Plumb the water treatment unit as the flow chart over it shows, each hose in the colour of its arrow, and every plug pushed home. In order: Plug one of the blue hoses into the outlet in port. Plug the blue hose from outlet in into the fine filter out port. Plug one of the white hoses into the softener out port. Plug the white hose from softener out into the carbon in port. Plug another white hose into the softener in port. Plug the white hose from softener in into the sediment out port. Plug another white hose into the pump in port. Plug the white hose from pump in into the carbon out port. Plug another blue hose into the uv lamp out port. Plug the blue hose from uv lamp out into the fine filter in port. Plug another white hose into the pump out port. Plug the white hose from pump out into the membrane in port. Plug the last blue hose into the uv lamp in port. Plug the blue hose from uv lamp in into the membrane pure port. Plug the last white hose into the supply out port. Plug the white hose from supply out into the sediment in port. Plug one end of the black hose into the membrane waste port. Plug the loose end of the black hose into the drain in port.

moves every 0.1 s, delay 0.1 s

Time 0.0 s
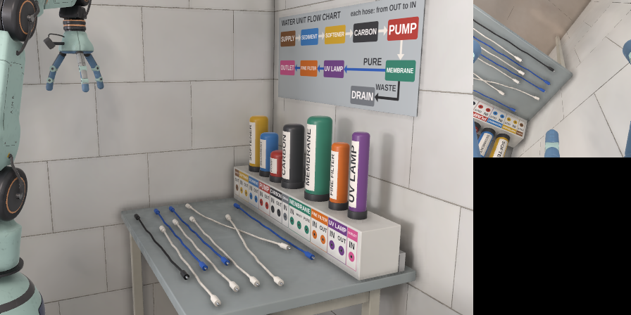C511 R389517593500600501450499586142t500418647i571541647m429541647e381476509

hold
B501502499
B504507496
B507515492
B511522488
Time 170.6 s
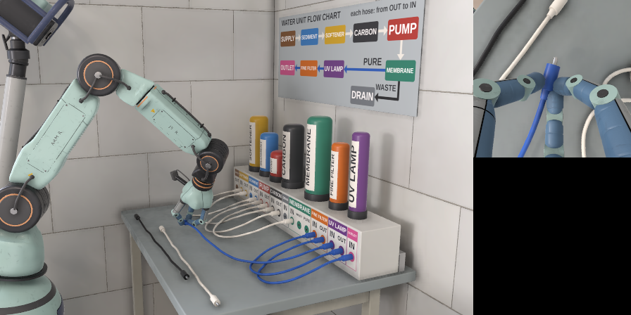C511 R465614588469585542587507548006t500483645i506506645m496506642e416509552

R535484486499529501500t500527484i472479472m524483477
R536489486498528502500t500531480i469477466m527481472
R538493485498528501500t500533477i466476461m530479467
R538496485499529501500
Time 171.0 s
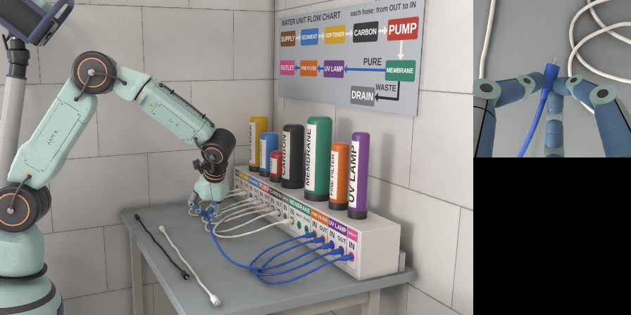C511 R482607582487586550599511507006t500483645i506506645m496506642e415508548

R538498485499529501500i466475461
R539500486499529502500
R539501487499529502500
R539502487500529501500
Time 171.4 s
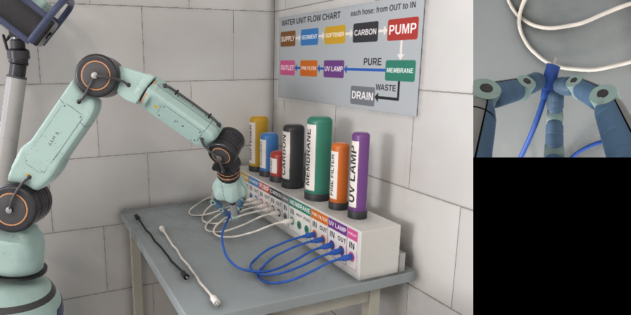C511 R499606576507586550592513464005t500484645i506506645m496506642e418510546

R538503487500529501500
R539504489500529501500
R540506491500529501500
R539508493500529501500
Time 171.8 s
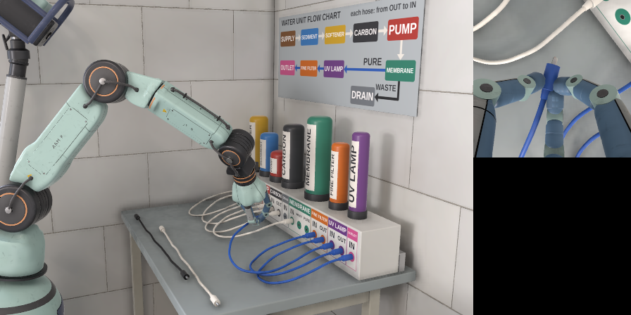C511 R517607571525586544568516429005t500484645i506506645m496506642e423513545

R539512496500529501500
R537515500500528501500
R529515503500521501500i467474461
R519513505500514500500
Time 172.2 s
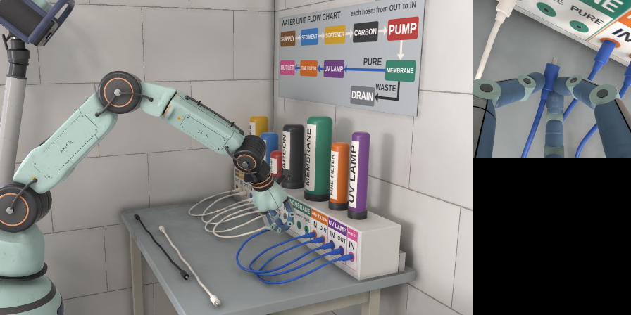C511 R533613570538587531534518408005t500484645i506506645m496506642e430519547

R509508504t499531479i469475465m528480470
R503502502500502499500t499526484i474477473m523483478
Rt499524486i477478477m521484481
Rt499524486
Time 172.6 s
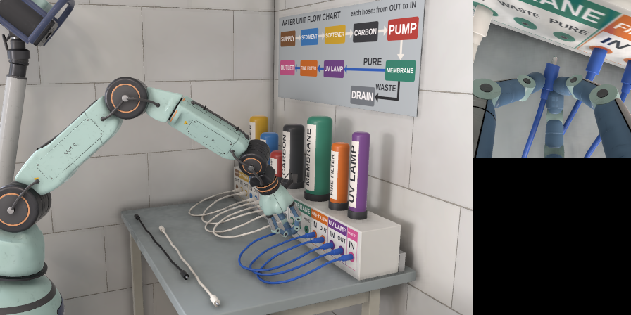C511 R537615571541587528525519405006t500483645i506506645m496506642e434523549

Rt499524486
R504502501501501499500
R507503502502502498500
R508503503502502498500
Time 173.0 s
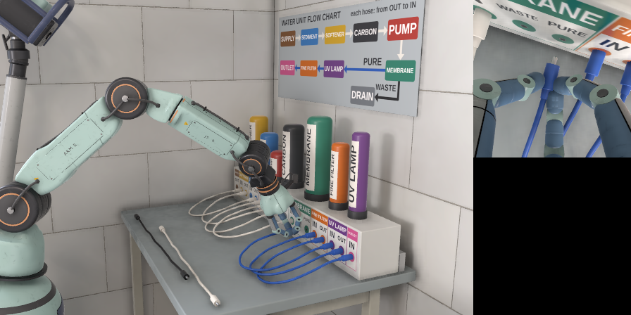C511 R538616571542586528524519405006t500483645i506505645m496506642e434523549

R508502503501502499500
R507501503501501499500
R507500503
R506499502
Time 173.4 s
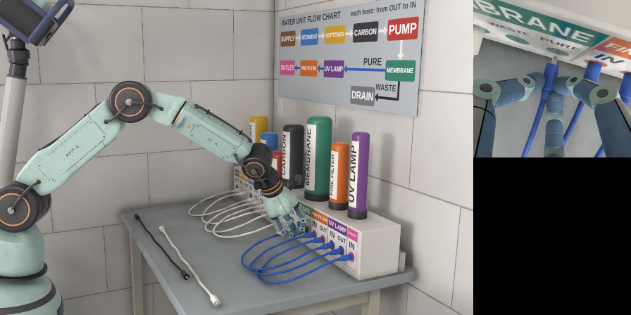C511 R541617573544585529523521405006t500483645i506505645m496506642e436525549

R505500502t499525485i478477477
R505500502
R506500503t499528482i474476472m524483476
R507500503t499531479i471474467m527481472
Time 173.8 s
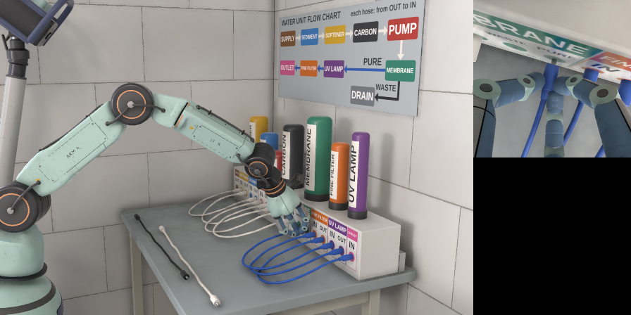C511 R543616573544585529523521405006t500483645i506505645m496506642e437527549

R508501504t499534476i468473462m530479467
R509501504t499533476
R510501505t500532477i464477459
R512501505t500532478
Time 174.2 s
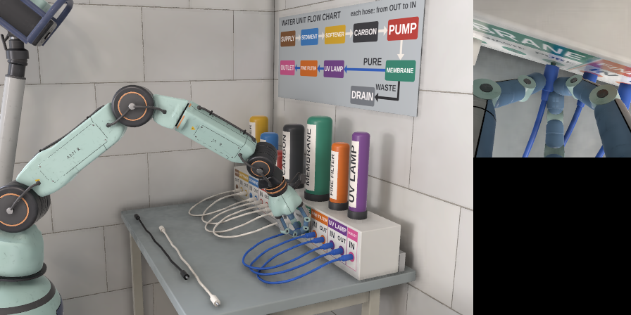C511 R544616573544585529523521405005t500484644i506506645m496507642e438528549

R511501505
hold
R510501503500501499500
hold
hold
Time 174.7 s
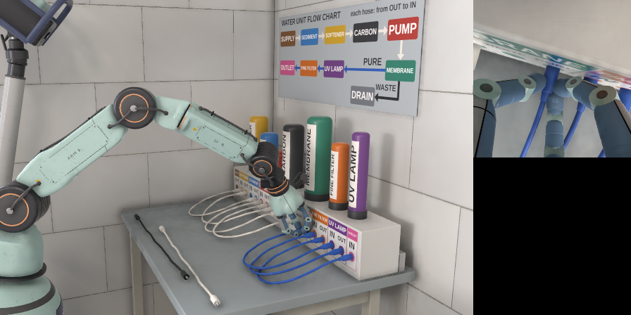C511 R545616574543585529523521405006t500484644i504506645m494507642e439529550

R505501501t500525485i472480472m525482477
R501501500t500509496i489492493m510493494
R501500500t500499500i500501500m499500500
R500499500t500497500i502502500m497502501
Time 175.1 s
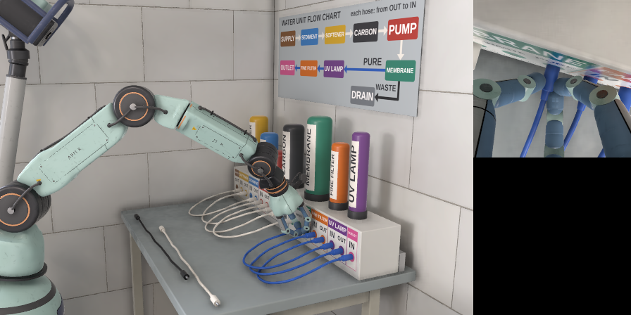C511 R545616574544585529523521405007t500483645i505507646m495507642e438528550

R494493498500500500500t500496499i503502499m496502500
R484486495500498500500t500482501i520509500m483508502
R469478495499491500500t500484502i520509501m481508503
R457475497499482500500t500491502i518507501m483507503
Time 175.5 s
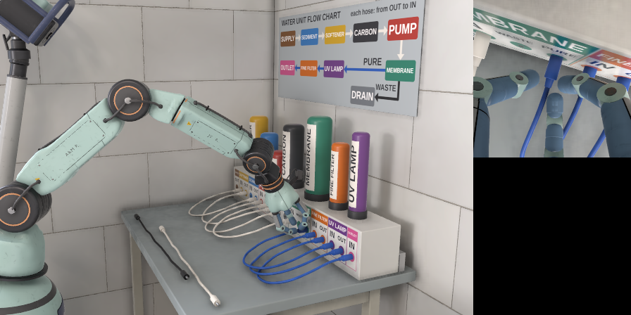C511 R540612573544585530526520405028t500472645i515511646m485512644e435524549

R450478502498476499500t500499501
R447483507498474499500
R445488512499473499500
R445491514499472499500i501500500m499500500
